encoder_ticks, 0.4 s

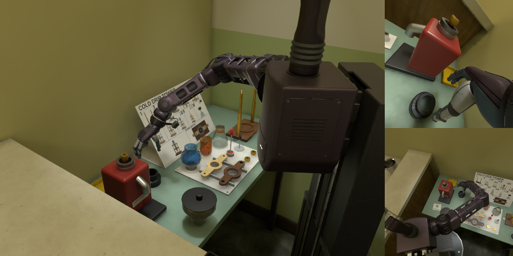R joints 60 68 -95 76 119 -25 -50, 484 -365 152, 0 -1 -100, 83 56 -1, 72, tips 13 -3 105, 20 82 105, 6 82 105, -8 35 53, -18 32 48. Torso joints 782. Base. Camera 241 658 860, 6 -86 -50, -100 -7 0
2733,2816,970,2915,3399,1759,1482,72,13,-3,105,20,82,105,6,82,105,-8,35,53,-18,32,48,782,0,0,2048

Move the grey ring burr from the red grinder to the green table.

3002,2863,801,3180,2836,1709,2296,72,13,-3,105,20,82,105,5,82,105,-8,34,55,-17,32,49,782,0,0,2048
